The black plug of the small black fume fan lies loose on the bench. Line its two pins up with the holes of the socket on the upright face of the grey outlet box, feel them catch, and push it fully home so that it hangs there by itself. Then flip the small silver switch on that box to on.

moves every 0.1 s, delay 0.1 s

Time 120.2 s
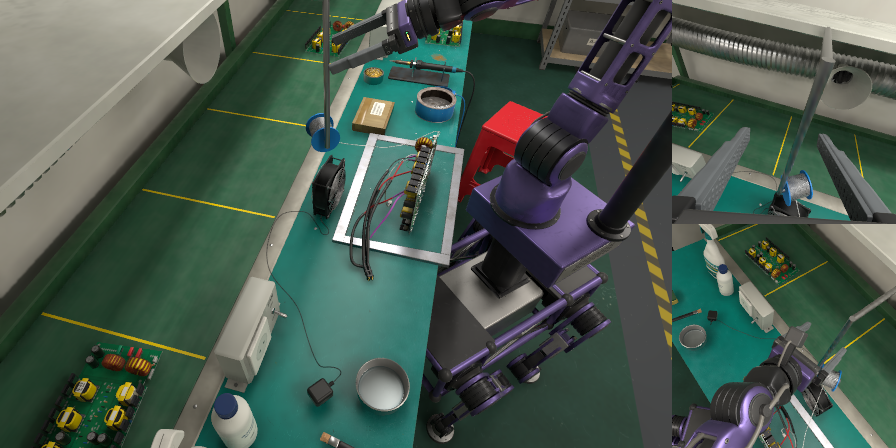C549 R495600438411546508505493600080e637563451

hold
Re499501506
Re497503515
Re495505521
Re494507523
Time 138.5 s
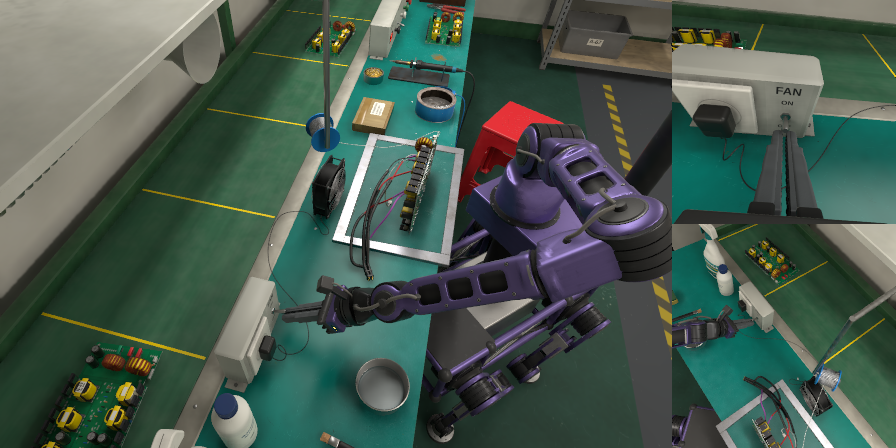C549 R472701365421557522526500596003e594613344

R507497498
R517494495500500500540
R527488493500500500540
R532483492500500500540
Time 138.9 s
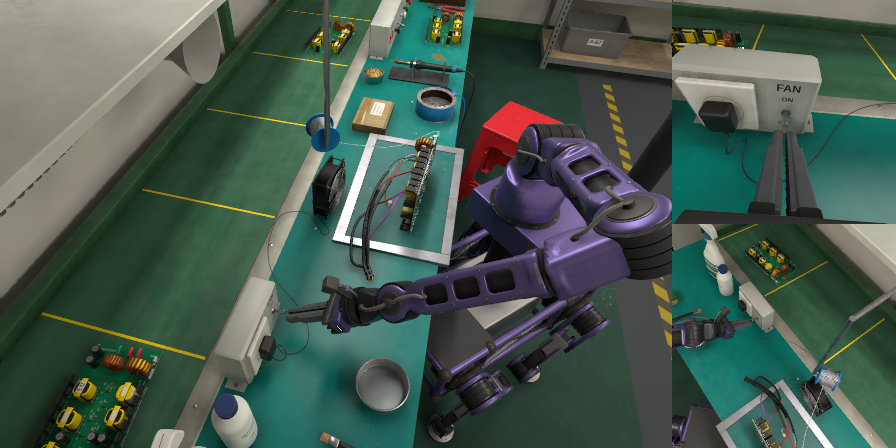C549 R475699364421557521526500597008e597611345

R533478491500500500540
R530476493500500500540
R522479495500500500529
R514485496
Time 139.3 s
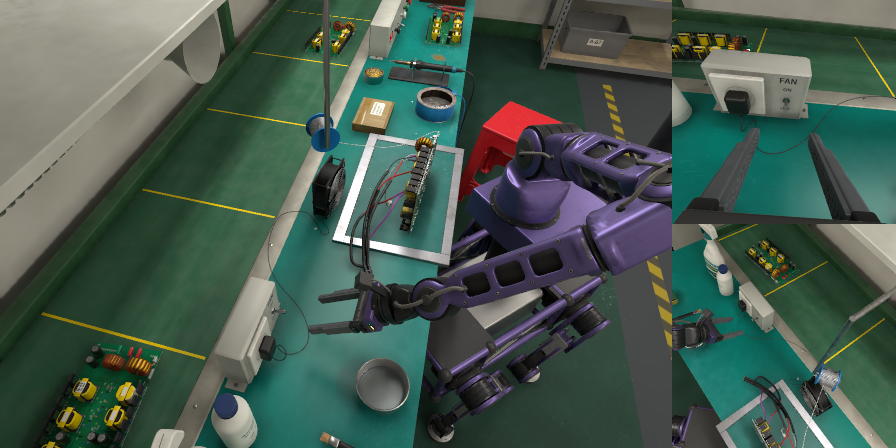C549 R489690360421557521526500597065e608599350

R506492498
hold
hold
hold
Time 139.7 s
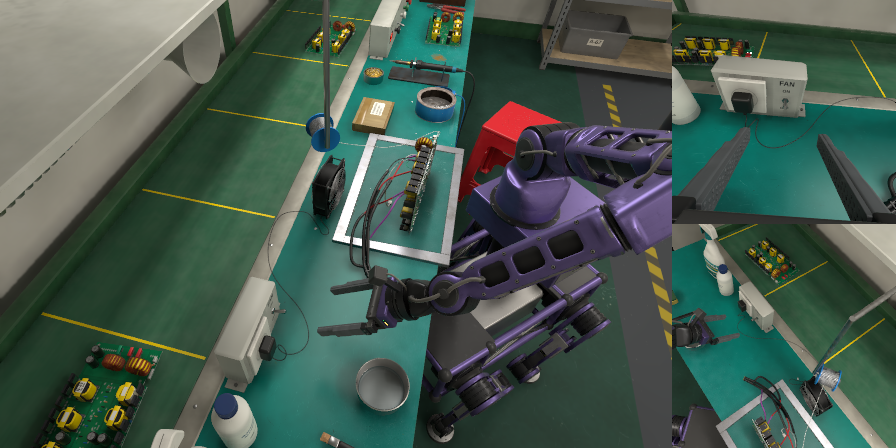C549 R493686359421557521526500597080e611593354

hold
hold
hold
hold
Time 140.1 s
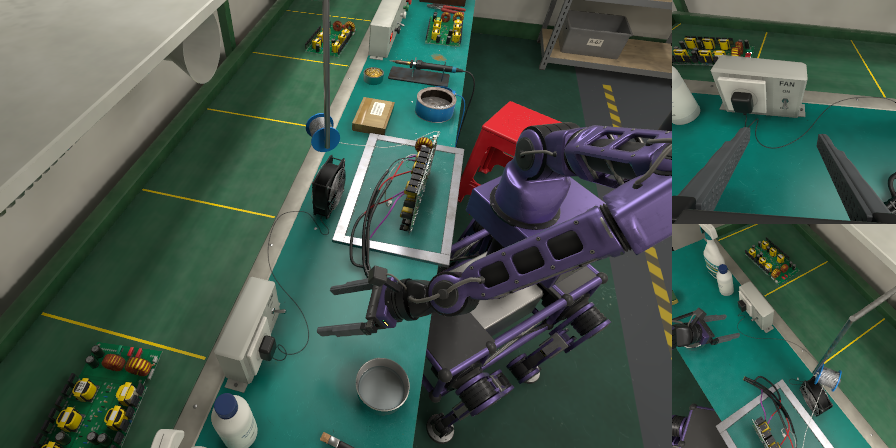C549 R493686359421557521526500597080e611593354

hold
hold
hold
hold
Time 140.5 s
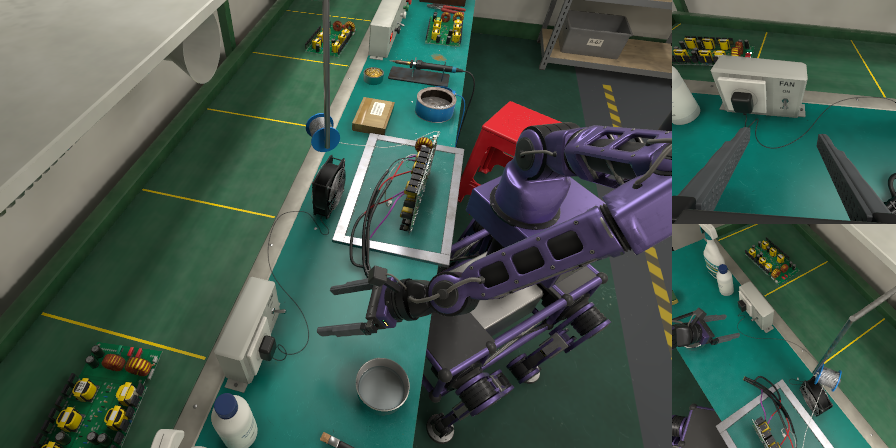C549 R493686359421557521526500597080e611593354

hold
hold
hold
hold
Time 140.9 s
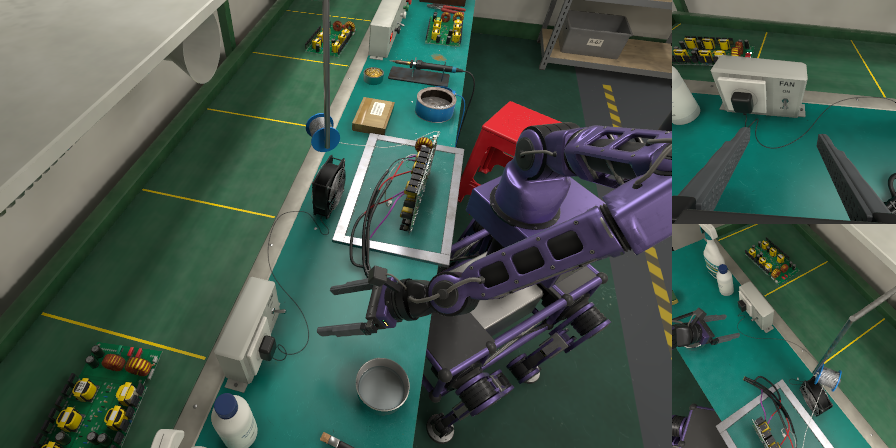C549 R493686359421557521526500597080e611593354

hold
hold
hold
hold
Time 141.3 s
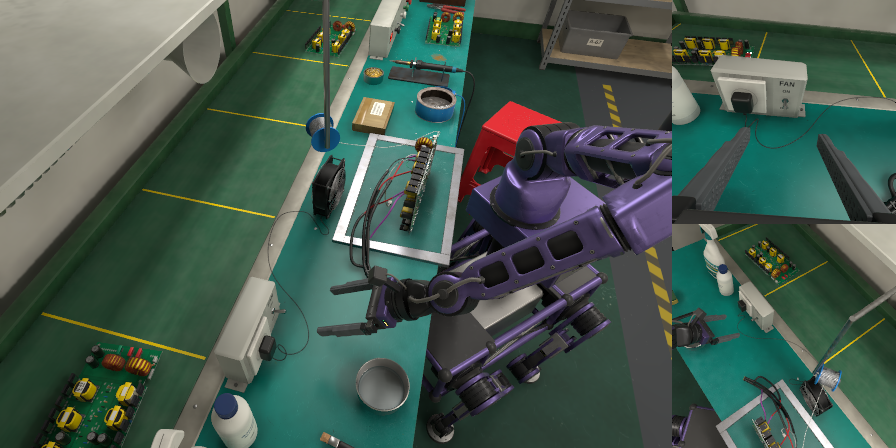C549 R493686359421557521526500597080e611593354

hold
hold
hold
hold
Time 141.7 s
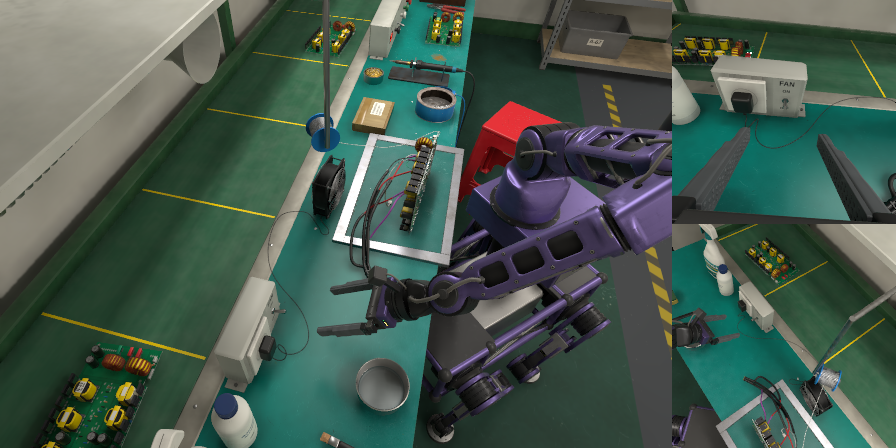C549 R493686359421557521526500597080e611593354

hold
hold
hold
hold
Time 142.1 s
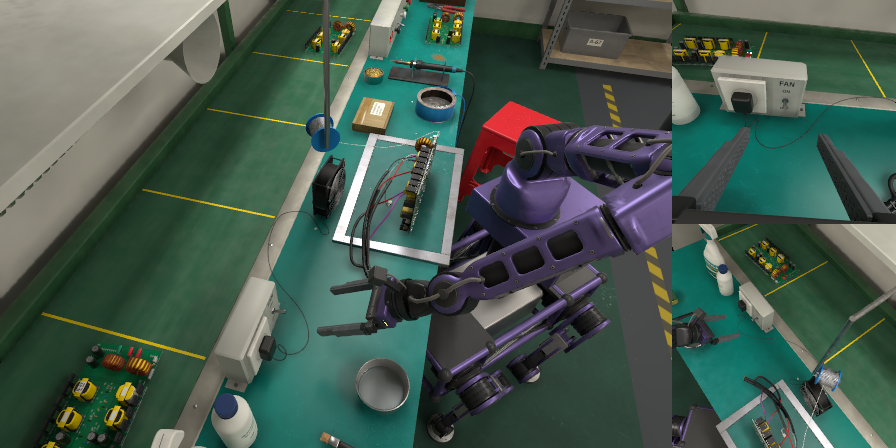C549 R493686359421557521526500597080e611593354

done
